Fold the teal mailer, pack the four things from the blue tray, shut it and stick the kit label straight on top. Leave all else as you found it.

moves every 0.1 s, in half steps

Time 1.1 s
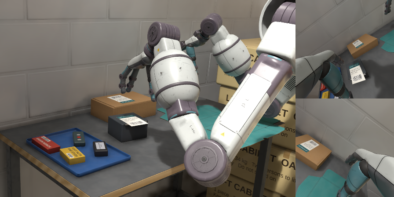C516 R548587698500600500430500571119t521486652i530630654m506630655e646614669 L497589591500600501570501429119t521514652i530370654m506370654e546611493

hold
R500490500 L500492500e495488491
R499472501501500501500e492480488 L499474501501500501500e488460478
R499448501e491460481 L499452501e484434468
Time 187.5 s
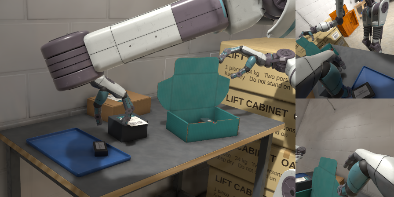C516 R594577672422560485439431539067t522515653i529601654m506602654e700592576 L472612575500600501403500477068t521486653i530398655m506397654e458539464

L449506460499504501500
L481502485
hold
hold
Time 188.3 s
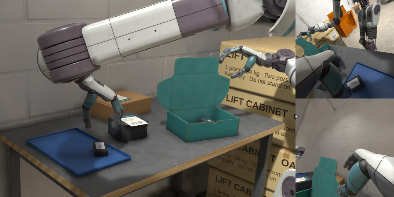C516 R594577672422560485439431539067t522515653i529601654m506602654e700592576 L465615569499600500402500479068t521486653i530398655m506398654e458536462

L499592476500502500500t500497500i500501500m500501500
L497576491t500497500i500503500m500503500
L500562500t500498500i500502500m500501500
L501548501500500500500t500494500i500505500m500502500
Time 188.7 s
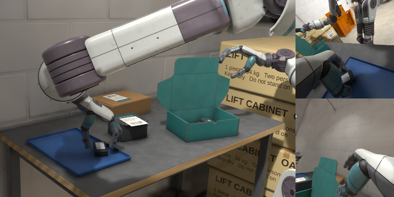C516 R594577672422560485439431539067t522515653i529601654m506602654e700592575 L465631566500600500402500480060t521482653i530401655m506400655e461544462

L500526500t500499500i500501500m500502500
L501510499t500498500i500502500
Lt500503500i500499500
Lt500499500i500502500m500502500
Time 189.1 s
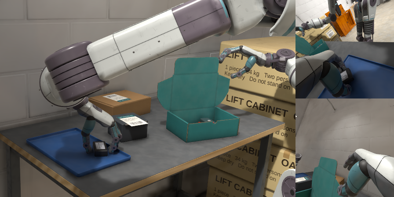C516 R594577672422560485439431539067t522515653i529601654m506602654e700592576 L465635566500600500402500480056t521479653i530403655m506402655e462546463

Lt500498500i500503500m500504500
Lt500496500m500501500
Lt501492499i500505499m500502499
L500502500t501488498i500508499m500503499
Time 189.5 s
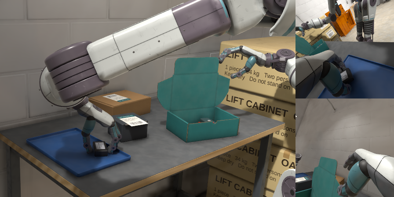C516 R594577672422560485439431539067t522515653i529601654m506602654e700592575 L465635566500600500402500480050t522476653i530407654m506404654e462546463

Lm500504499
Lt499504501i500498501m500500501
Lm500502501
Lm500504501
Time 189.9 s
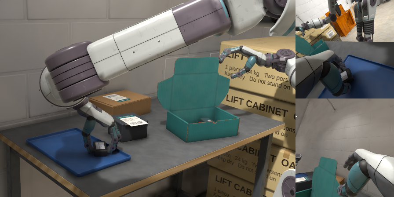C516 R594577672422560485439431539067t522515653i529601654m506602654e700592576 L465635566500600500402500480046t521474653i530408655m506407654e462546463

hold
Lm500505500
Lt500498500i500501500m500501500
Lt501494499i500504499m500501499
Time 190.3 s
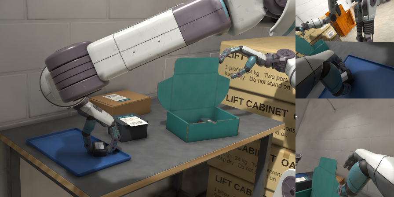C516 R594577672422560485439431539067t522515653i529601654m506602654e700592575 L465635566500600500402500480046t521476653i530408655m506411655e462546463

Lt501489498i500507499m500502499
L500500500t501487498i500508499m500504499
L500494500
L500482500i500506499m500505499
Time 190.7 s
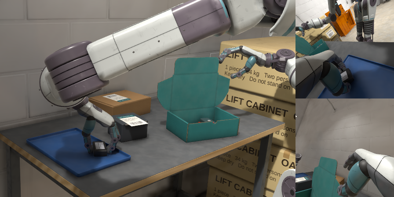C516 R594577672422560485439431539067t522515653i529601654m506602654e700592575 L465635566500600500402500480041t522473653i530411654m506410655e462546463

L499456501m500506498
L500438500
L500452500
L500480500
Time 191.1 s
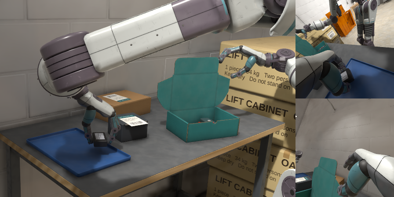C516 R594577672422560485439431539067t522515653i529601654m506602654e700592576 L465625566499600500402499480041t522473653i530411654m506411654e459540461

hold
hold
hold
hold
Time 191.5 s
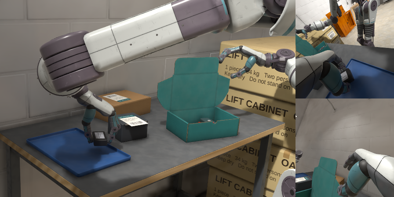C516 R594577672422560485439431539067t522515653i529601654m506602654e700592576 L464625566500600500402500480041t522473653i530411654m506411654e459540461

L508456506
L519418518500498500500
L543418540500496500500e488474511
L569452556500494500500
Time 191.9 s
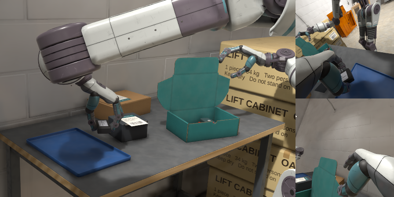C516 R594576672422560485439431539067t522515653i529601654m506602654e700592576 L469613569500600500402500478041t522473653i530411654m506411654e457535461

L582476571500492500500
L585484576500492500500
L587492575501492499500t499489498m500505499
L588494574501492499500
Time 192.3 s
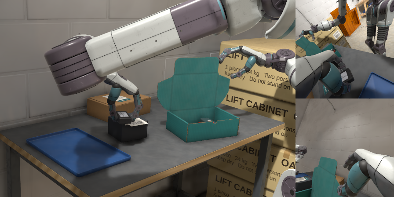C516 R594577672422560485439431539067t522515653i529601654m506602654e700592576 L486610584500600500404499473041t522473653i530411654m506411654e460546471

L588496574501492499500
L589494572501492499500
L591496571503492500500
L591496568501492501500
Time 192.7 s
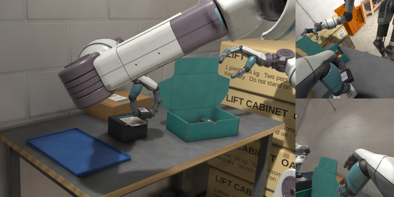C516 R594577672422560485439431539067t522515653i529601654m506602654e700592576 L504609599500600500405500467041t521473653i530411654m506411655e466557485

L594498565500492500500
L597498560501492499500
L600500554503494500500
L602498550503494500500
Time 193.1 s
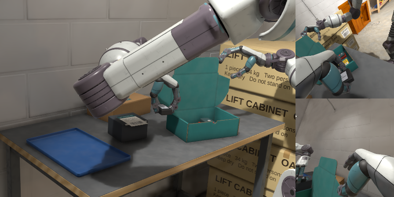C516 R594577672422560485439431539067t522515653i529601654m506602654e700592576 L524609612500600500407499462041t521473653i530411654m506411655e473566498

L603500549501494499500
L603502546501494499500
L603510546501494501500
L598522543503494500500
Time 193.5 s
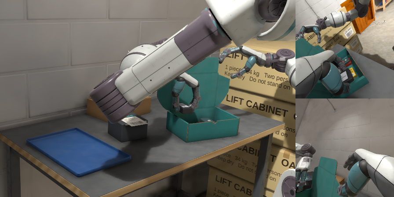C516 R594577672422560485439431539067t522515653i529601654m506602654e700592576 L542609621500600500409500459041t521473653i530411654m506411655e482573511

L574554532501496499500
L543580517
L518582505
L503564500
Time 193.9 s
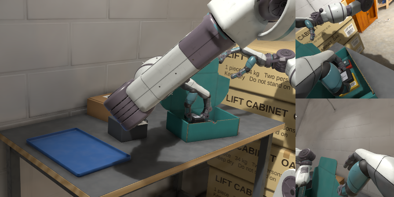C516 R594577672422560485439431539067t522515653i529601654m506602654e700592576 L556622627500600499410500457041t521473653i530411654m506411655e491580515

L499542499
L497530497t500492499i500505499m500504499
L500514500t500497500i500502500m500501500
Lt500501500i500499500m500499500
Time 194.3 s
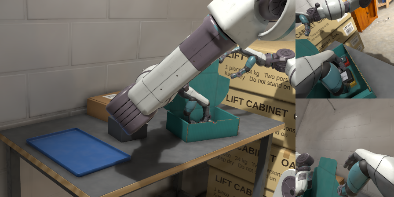C516 R594577672422560485439431539067t522515653i529601654m506602654e700592576 L556630627500600500410500457042t521474653i530411654m506411655e492582514

L499504499
Li500499500m500499500
Lt500501500i500499500m500499500
Lt500503500i500497500m500497500
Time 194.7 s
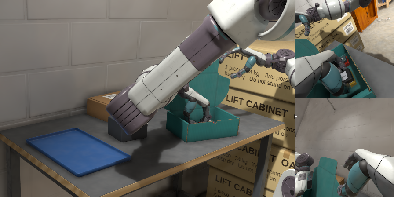C516 R594577672422560485439431539067t522515653i529601654m506602654e700592575 L556630626500600500410500457045t521475653i530409654m506409655e492582514

Lt500504500i500495500m500496500
Li500497500
hold
hold
Lt501500500
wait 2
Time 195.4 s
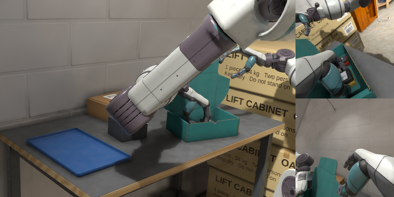C516 R594577672422560485439431539067t522515653i529601654m506602654e700592576 L556630626500600500410500457052t521478653i530406654m506405655e492582514

L499456501m500501499
L496414501t500502500i500499500m500499499
L486390500506500497500t500505500i500495500m500495500
L473400492507500493500t500507500i500493500m500493500
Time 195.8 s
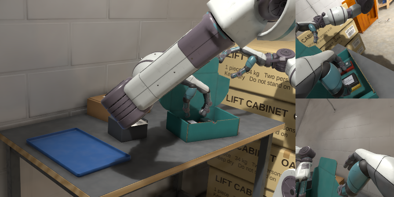C516 R594577672422560485439431539067t522515653i529601654m506602654e700592576 L554614626501600503410502457057t521481653i530403655m506403654e489578515

L451410488512502486500t500506500m500494500
L434416488516502482500
L423428485521498478500
L423434485522492474500
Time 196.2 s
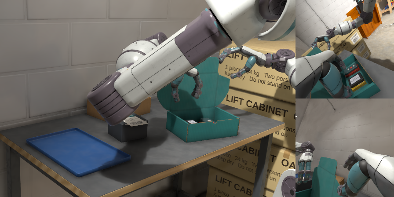C516 R594577672422560485439431539067t522515653i529601654m506602654e700592575 L542597624514598515411519458066t521485653i530399654m506398654e480573505

L425438488522486474500
L434444491521482475500
L442452494518478475500
L449458498515476475500
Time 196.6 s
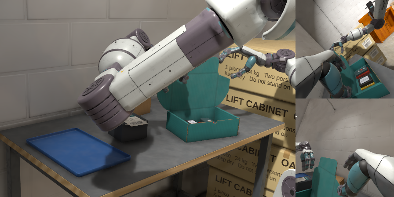C516 R594577672422560485439431539067t522515653i529601654m506602654e700592575 L529585623527591531423540451066t521486653i530399654m506398654e476571490

L453462503514476474500
L457466507512478472500
L461472511511478471500
L464478517508478471500
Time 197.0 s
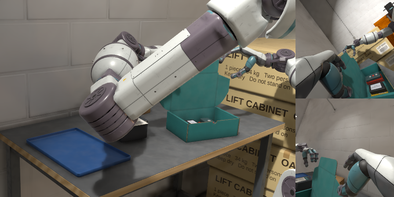C516 R594577672422560485439431539067t522515653i529601654m506602654e700592575 L522578625539581543441558444066t521486653i530399654m506398654e479575481

L469488523505480468500
L476496527501482466500
L485502531498482466500
L489502529495482469500
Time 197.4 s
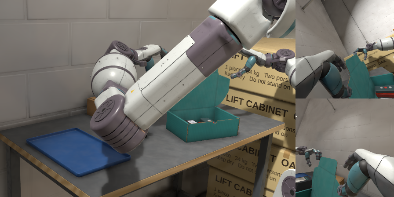C516 R594577672422560485439431539067t522515653i529601654m506602654e700592575 L518576631551571549463569438066t521486653i530399654m506398654e486582481

L495506524493482469500
L498506524491480470500
L501506521490480471500
L502504520491482473500
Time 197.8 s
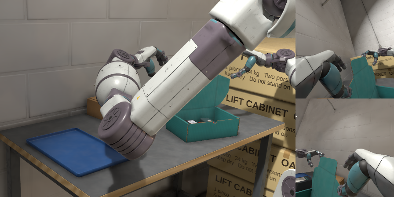C516 R594577672422560485439431539067t522515653i529601654m506602654e700592575 L517577635558563551484570431066t521486653i530399654m506398654e491586481

L501502513495488483500
L501502504497494494500
hold
hold
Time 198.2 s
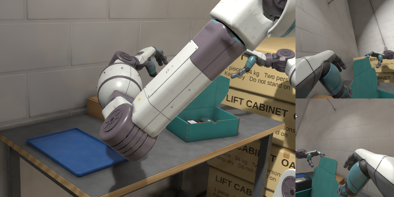C516 R594577672422560485439431539067t522515653i529601654m506602654e700592576 L518577636560560553494569428066t521486653i530399654m506398654e492587481

R472496485509494497500 L528496515503508509500
R444494473516486493500 L557490532505514517500
R432492468520482492500 L568488538508518520500e491492558
R439496472520482492500 L561494533508518520500e493492554
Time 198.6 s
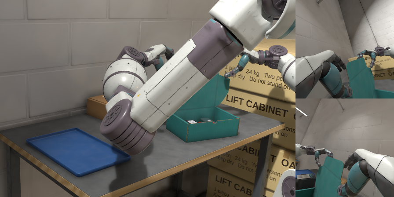C516 R584576667425565485434430526067t522515653i529601654m506602654e696592578 L528576642558565549479570432066t521486653i530399654m506398654e491586488

R450496476521482494500 L551496526508518520500e498494551
R460494477521482496500 L543492520511520520500
R479498481524482502500 L528498504515520519500
R495508480525482507500 L519506491521518516500
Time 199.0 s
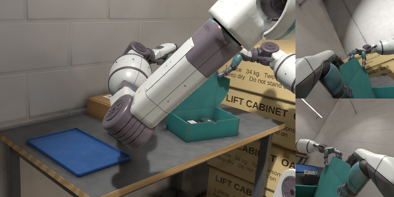C516 R577576663428568487431428505067t522515653i529602654m506602654e691590582 L536575645555569548461572442067t522486653i530399654m506398654e492586497

R505506479528482509500 L512506483526516514500
R508504476529482511500i501500500 L512504481528516515500
R508510476529484511500 L512508481529516517500
R508512479531484510500 L511512482528516518500t498499500
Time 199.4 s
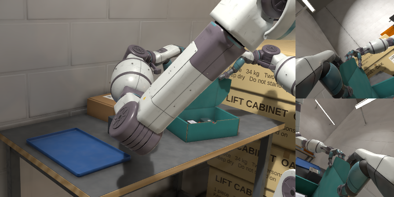C516 R579577659425565491436424485068t522514653i529603654m506602654e690592580 L538576641553565554449576460067t523486653i530399654m506398654e496590496

R505514482531482507500 L509514486523518519500t497499500
R503512489527484502500 L505512490518516519500t496500500
R506508503507498496500t498499500i501498501 L492506497504502507500t495501500
R511502517486512491500t497499500i502497501 L477502502486488494500i500501500
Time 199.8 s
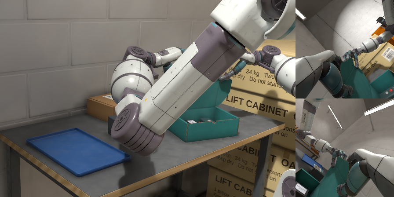C516 R580578657424565496439426471068t523515653i529605655m506602654e690592579 L538578639551565557439574471066t524484653i530397654m506398654e497591496

R518498525473522489500 L467496503476478486500t494502500
R519492526473524489500t498500500i501499500 L465492503475476485500t494502500
R523492528475522491500t499504500i500499500m500498500 L463492499476478486500t495502500
R533492532478520491500t500506500i499499500e537486507 L458492493478480488500e463472472
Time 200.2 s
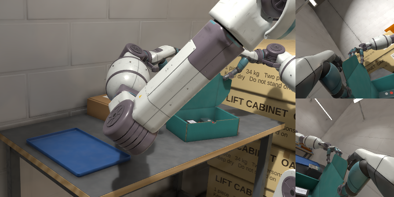C516 R584577662428569494431428495066t521516653i530603655m506601654e694592579 L531577639549569553453572449067t518486653i530399654m506398654e493588492

R558492542485514490500m500498500 L436492481483486494500e457464466
R576490546493506490500t500497500m500501500 L419492469489496502500t503500500e459464467
R560492535507492496500i500499499 L436494475501508510500e476478489
R528502515518480499500 L469502488511520515500
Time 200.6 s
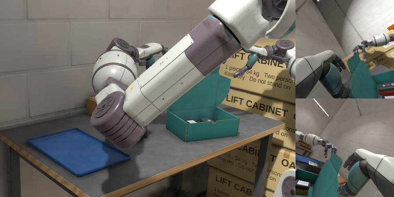C516 R597576670431572494428431495065t521516653i530601655m506602654e702586583 L518575634547573550451569446067t520486653i530399654m506398654e485581486

R505504506524474502500 L492504500518526516500
R501500507525472504500 L494502503519528518500
R501502504525472504500 L499502501519530518500
R501502501525472504500 L499504499519530518500
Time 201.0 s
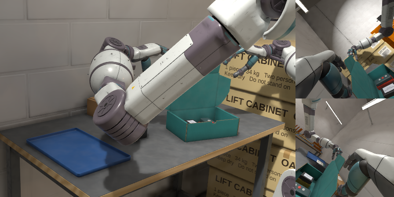C516 R597576671431572494432432472066t521515653i530601654m506602654e698583589 L517576634548572551436568464067t521486653i530399654m506398654e486582493

R501502501527472502500 L497502500518528519500
R501504501527472502500 L497506500518528519500
R503510500525472501500 L499508499516528520500
R501516499526472498500 L501514499516528520500
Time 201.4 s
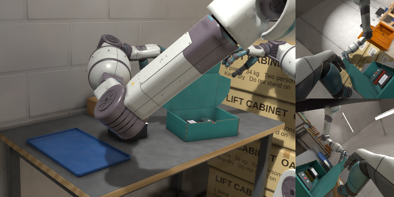C516 R598578671430571494443440444066t521515653i530601654m506602654e694579594 L517577633548572551421560490067t521486653i530399654m506398654e486580500

R500516497526472498500 L501516499515528522500
R500516497526472498500 L501518499515528522500
R500518497527472500500 L500518497515528522500
R500516497526474498500 L503516497515526519500
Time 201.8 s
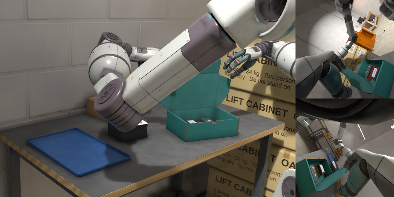C516 R598582670432573494456453424066t521515653i530601654m506602654e691574599 L517581633547573550413547513067t521486653i530399654m506398654e485577507

R500508500516484499500 L501508499509516513500
R500504500 L500504500
hold
hold
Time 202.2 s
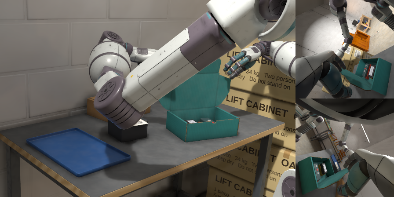C516 R598583670432573494460456420066t521515653i530601654m506602654e690573601 L517582633546573550412543518067t521486653i530399654m506398654e484576509

R500498500 L500498500
hold
R490504495504502493500 L512506508496502507500
R475514488511504479500 L535514522491504519500
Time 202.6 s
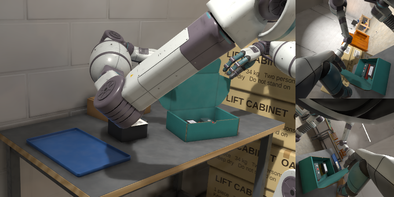C516 R597583670435576496457459419066t521515653i530601654m506602654e690573601 L518583634544576548410541518067t521486653i530399654m506398654e484576510

R461518482511506471500 L550518530485502528500
R455516481507510466500 L551516529479496528500
R462510483498516472500 L539510518477484519500
R478504485492526480500 L525504507480474508500e492494494
